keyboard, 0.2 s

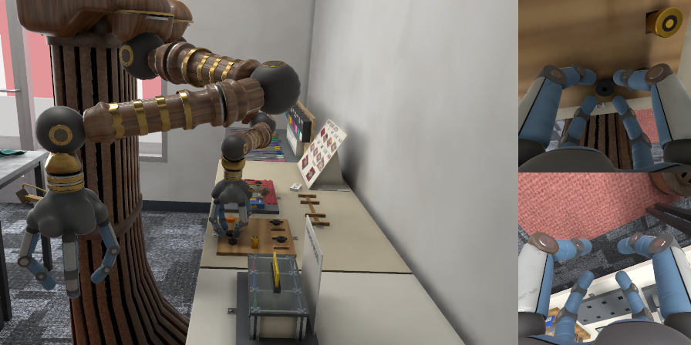R -326 446 728, 0 100 0, 93 0 37, 60, tips 0 -40 179, 40 0 179, 0 40 179, -40 0 179. L -62 607 1338, 0 100 0, 60 0 -80, 44, tips 0 32 178, 31 0 179, 0 -32 179, -32 0 179. Base. Camera 644, 2 29 96, 100 -5 0

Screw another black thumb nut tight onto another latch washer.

R> x1 L> f4 x1
